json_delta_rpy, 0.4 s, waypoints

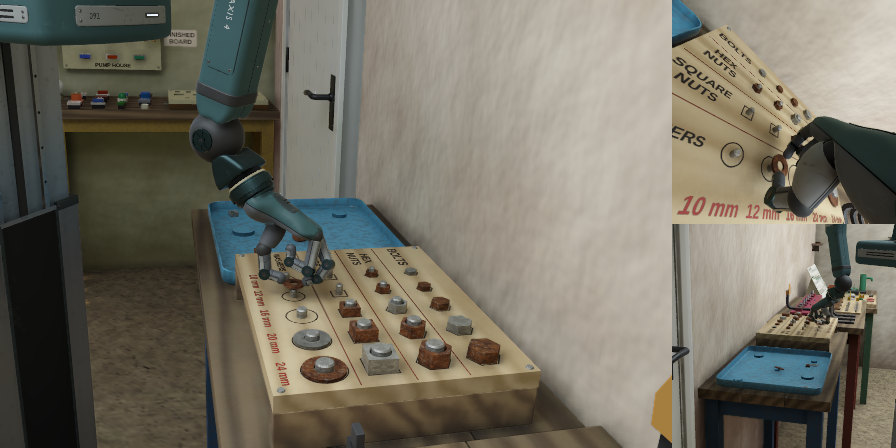R 465 -23 92, 7 -19 -98, 98 18 3, 13, tips 18 27 107, 18 66 108, 7 44 63. Base. Camera 817 -826 486, -32 89 -32, 93 36 5

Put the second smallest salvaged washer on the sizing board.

{"arm": {"position": {"x": -0.5, "y": -0.3, "z": -17.4}, "rotation": {"roll": 0.1, "pitch": 0.0, "yaw": 0.1}, "grip": 0.00, "thumb": {"thumb_x": 0.1, "thumb_y": 3.3, "thumb_z": -1.3}, "index": {"index_x": 0.7, "index_y": -3.9, "index_z": -2.1}, "middle": {"middle_x": 0.0, "middle_y": 0.0, "middle_z": -0.1}}, "base": {"forward": -0.3, "left": 0.0, "turn_left": 0.0}}
